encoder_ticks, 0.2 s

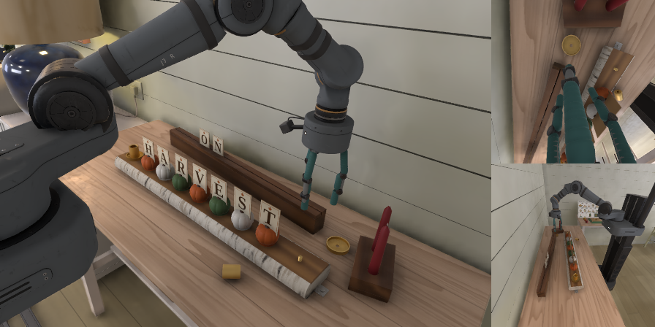R joints -19 46 55 72 -16 62 -14, 616 -157 125, -1 1 -100, -51 -86 -1, 71. Torso joints 844. Base. Camera 22 -456 570, 66 57 -49, 67 -74 3
1834,2572,2677,2873,1863,2754,1889,71,844,0,0,2048

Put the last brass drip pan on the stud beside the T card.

1895,2524,2707,2830,1863,2765,1769,71,844,0,0,2048
